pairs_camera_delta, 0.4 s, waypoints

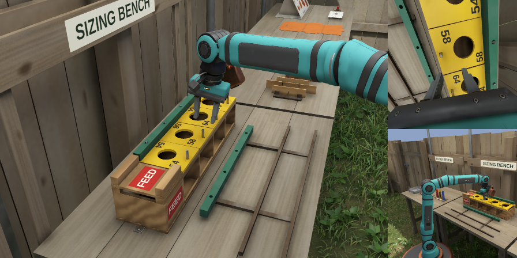R 33 -38 1165, -12 83 54, -92 -30 26, 44. Camera 718, -2 -86 -50

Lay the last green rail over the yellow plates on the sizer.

position x=+92 y=+74 z=-17 rotation rx=+3.7 ry=-4.3 rz=+7.2
